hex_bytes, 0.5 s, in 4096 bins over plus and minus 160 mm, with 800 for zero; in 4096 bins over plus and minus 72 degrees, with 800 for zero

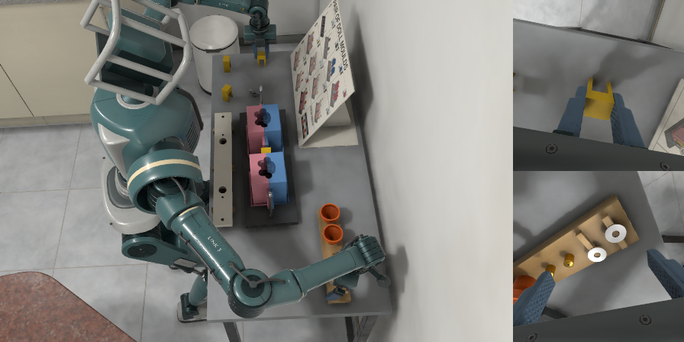R 141 1314 519, -29 95 10, -31 1 -95, 110. L -51 1330 1369, 0 100 0, 100 0 -2, 28. Base. Camera 1378, -4 84 55, 100 5 0

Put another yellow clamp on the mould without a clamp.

80080080080080080000045F8174D37FE8027E0FD5800800800
